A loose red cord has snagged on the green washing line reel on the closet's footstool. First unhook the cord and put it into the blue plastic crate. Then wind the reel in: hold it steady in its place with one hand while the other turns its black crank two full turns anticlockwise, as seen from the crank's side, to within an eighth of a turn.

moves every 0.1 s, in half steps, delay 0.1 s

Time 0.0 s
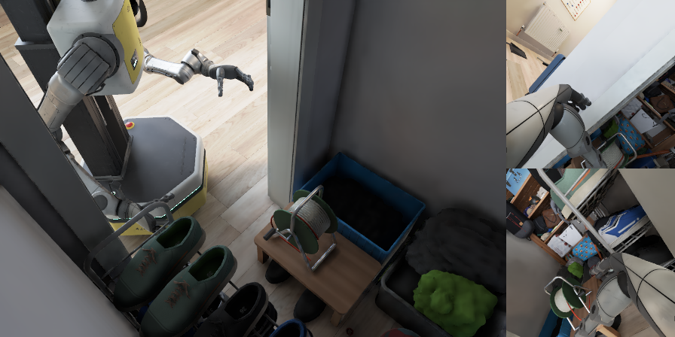C552 R431759418588521544543505410104t509490633i525612635m507613635r489613631e316726475 L476734536533515407406502467104t509510633i525388635m507387635r489387631e360748613

hold
R505500502500502504500t501503501i500497501m500496500r500496500 L499496498501500497500t501496501i500504501m500504500r500504500
R514504508498506511500t501507501i500493501m500493500r500493500 L499492496502502495500t501493501i500507501m500507500r500507500
R526508512496510518500t502510500i500490500m500490500r500490500 L497486493503506490500t502490500i500510500m500510500r500510500
R535510515494512524500t502511500i500490499m500489500r500490500 L498482490503508486500t502490500i500510500m500511500r500511500
R536510516495514526500t502509500i500491499m500489500r500489500 L498480488503506484500t502491500i500510500m500511500r500511500
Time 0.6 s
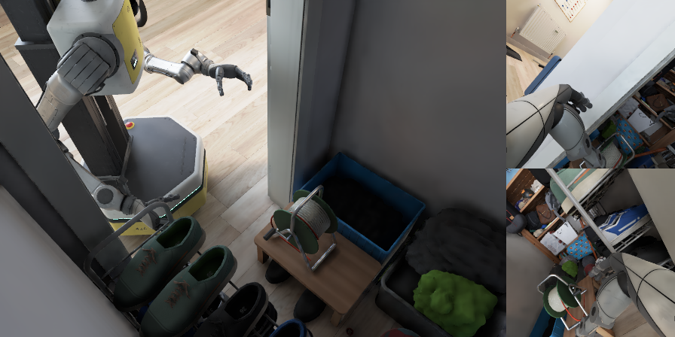C552 R434761419587530539538508408088t510499634i525603636m506604635r489604631e314725473 L476732535531515406405507469088t510501634i525397636m506396635r489396631e361747614

R534508517496514523500t501509500i500491500m500489500r500489500 L498480488503506486500t502491500i500510500m500511500r500511500
R532508516496514523500t502510500i500490500m500489500r500489500 L498480488502506489500t502490500i500510500m500511500r500511500
R533510515496512523500t502510500i500490500m500489500r500489500 L498480488501506487500t502490500i500509500m500505500r500505500
R536514516498514524500t502510500i500489500m500489500r500489500 L498478488503506484500t501496500i500503500m500505500r500505500
R539516519497516527500t502510500i500489500m500489500r500489500 L497476486504508483500t501497500i500503500m500504500r500503500
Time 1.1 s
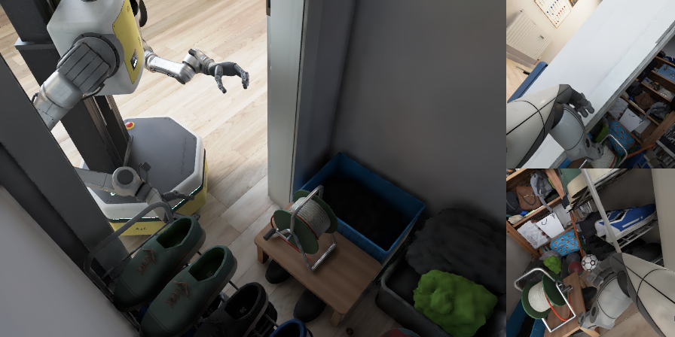C552 R443764423583549527525510404057t513514634i525588635m506587635r489587631e311718444 L475727531528513405405520475059t513486634i525412636m506411635r489410631e365748615

R546516521496520529500t502509500i500494500m500495500r500495500 L496472484506510481500t500496500i500503500m500502500r500503500
R551518523497522531500t500502500i500495500m500495500r500495500 L497466482504510477500t501484498i499510499m500505499
R557522526499522532500t500502500i500497500 L497462480505510474500t500499500i500501500m500501500
R561524526499524532500t500499500i500499500m500499500r500498500 L496458478505510474500
R564524527499526530500t501511498i500495499m500497499 L495452476507512472500
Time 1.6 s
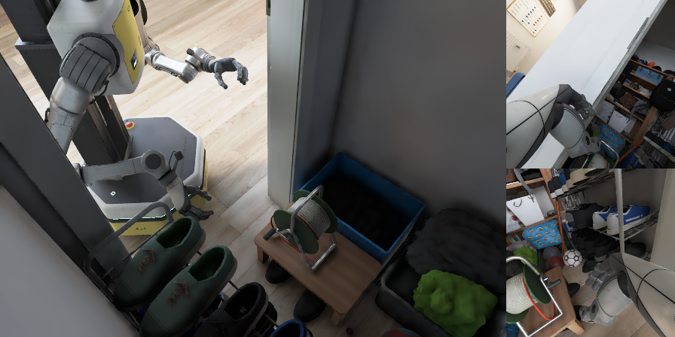C552 R455770429571569511504512401039t514522634i525577635m506577635r489577631e330731434 L474719526523514404410539484045t514478634i524418636m506416635r489413631e372748618

R569526530500526530500t500501500i500499500m500499500 L496446472508514469500m500499500
R571528531502526527500t500502500i500499500m500499500 L495440470507514467500
R573530530503528525500t499497501m500501501 L496436467509514467500
R568530528501526519500i500501500m500501500 L496432465509516467500
R566530527501524515500 L497426463511516466500
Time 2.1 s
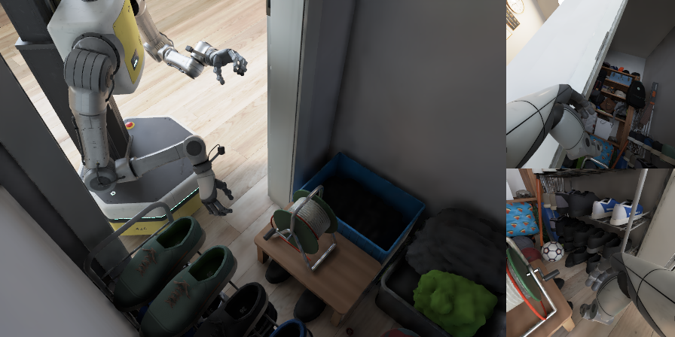C552 R472778435554584497477511403035t514525634i525576635m506576636r489577631e363750450 L473704518516516403423564498053t513484634i525415636m506414635r489413631e388746623

R562528524502522510500 L496422461511516466500
R561528520500520506500 L496416461513516465500
R556528518498516501500 L496414461513516467500
R552524515497514497500 L497408458513514467500
R548522510498510494500 L499404458516514468500
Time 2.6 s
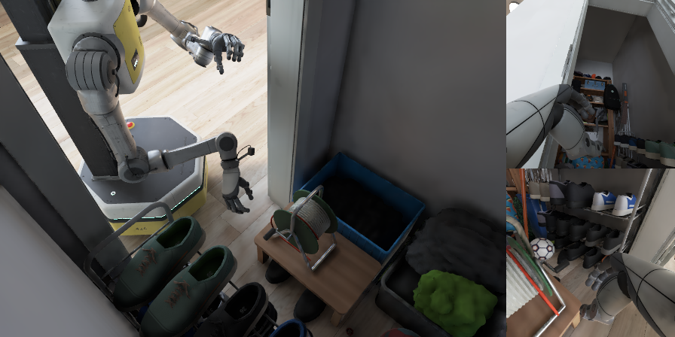C552 R487786440547587488461509408036t514524634i525577635m506577635r489577631e388754462 L473686509508523403444581514053t513484634i525415636m506414635r489413631e418736628

R544520505497508493500 L501400457517514470500
R535514502497506493500 L500410461517512477500
R525508499498504494500 L500430470513510482500
R514504497499502496500 L500456483508506488500
L500480494
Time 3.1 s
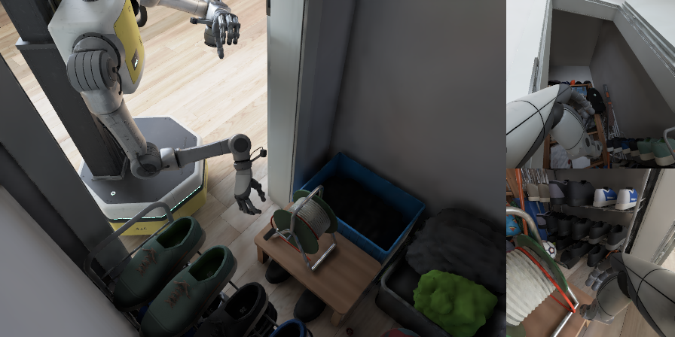C552 R498791441551584482455508411036t514524634i525577635m506577635r489577631e398753466 L473663499504535407467589532053t513484634i525415636m506414635r489413631e452710630

hold
hold
R500500500t500501500i500501500
R507512497t501504500i500497500m500496500r500496500
R517526494t501505500i500496500
